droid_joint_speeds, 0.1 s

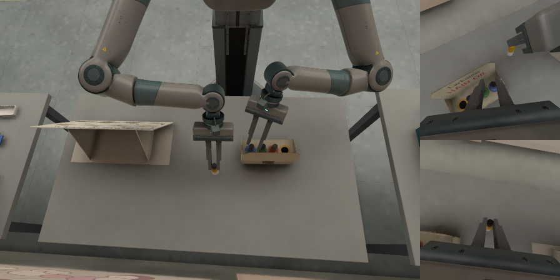R joints 68 27 -96 114 -150 85 93, 625 -74 972, 58 0 -82, 0 -100 0, 18. L joints 42 32 -68 129 -155 91 57, 536 69 977, 51 -20 -84, -36 -93 0, 31. Torso joints 866. Base. Camera 879 -19 1858, -37 -8 -93, -5 100 -6

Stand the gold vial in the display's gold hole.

[0.16, -0.27, 0.02, 0.40, 0.17, 0.50, 0.18, 0.91, 0.20, 0.31, 0.29, 0.08, 0.47, -0.05, -0.16, 0.53, -0.004, 0.000, 0.000, 0.00]
